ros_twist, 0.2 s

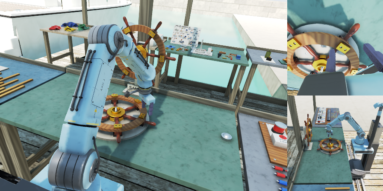R 588 -31 109, 4 -4 -100, -67 -74 0, 65. Base. Camera -251 -288 651, 84 26 -48, 34 -94 8

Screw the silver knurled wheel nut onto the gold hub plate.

twist: {linear: {x: 0.033, y: -0.293, z: 0.001}, angular: {x: -0.04, y: -0.04, z: 0.91}}
gripper: {position: 0.065}
cmd_vel: {linear: {x: 0.000, y: 0.000}, angular: {z: 0.00}}
